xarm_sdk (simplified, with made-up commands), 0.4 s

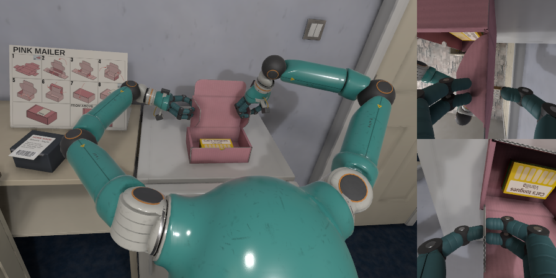R 546 -152 147, 40 6 -91, -15 99 0, 0, tips 0 -11 129, 12 5 130, -12 4 130. L 592 31 147, -23 -95 -20, 97 -23 0, 40, tips 0 29 129, 12 -28 130, -12 -28 130. Base. Camera -294 237 627, 80 -25 -55, -22 -97 11
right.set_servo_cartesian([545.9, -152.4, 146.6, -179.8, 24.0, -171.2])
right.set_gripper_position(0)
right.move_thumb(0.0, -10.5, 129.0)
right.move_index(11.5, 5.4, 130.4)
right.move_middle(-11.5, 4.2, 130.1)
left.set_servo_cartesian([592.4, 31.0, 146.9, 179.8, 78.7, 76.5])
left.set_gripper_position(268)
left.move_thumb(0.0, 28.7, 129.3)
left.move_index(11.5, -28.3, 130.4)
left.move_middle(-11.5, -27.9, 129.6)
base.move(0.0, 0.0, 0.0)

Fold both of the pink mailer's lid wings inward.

right.set_servo_cartesian([545.7, -151.2, 146.8, -179.8, 24.1, -171.1])
right.move_thumb(0.0, -3.3, 124.7)
right.move_index(11.5, 0.6, 127.9)
right.move_middle(-11.5, -0.3, 127.2)
left.set_servo_cartesian([587.9, 10.7, 147.2, 181.7, 78.5, 76.7])
left.set_gripper_position(214)
left.move_thumb(0.0, 23.7, 129.3)
left.move_index(11.5, -20.3, 130.4)
left.move_middle(-11.5, -28.9, 130.6)
base.move(0.0, -0.1, 0.0)
